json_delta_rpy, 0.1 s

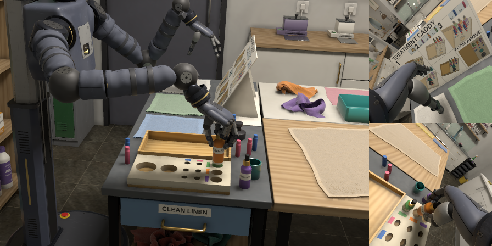R 634 -426 125, 0 0 -100, 100 1 0, 24, tips 15 27 124, 24 66 125, 6 67 125, -10 43 56, -22 41 51. L 531 302 200, 0 0 -100, -100 0 0, 96, tips 15 12 123, 21 -106 124, 4 -106 125, -13 -107 122, -28 -104 102. Base. Camera 656 -1675 689, -9 92 -38, 99 11 4

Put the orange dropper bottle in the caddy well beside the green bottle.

{"right": {"position": {"x": -0.2, "y": 0.0, "z": -8.3}, "grip": 0.10}}
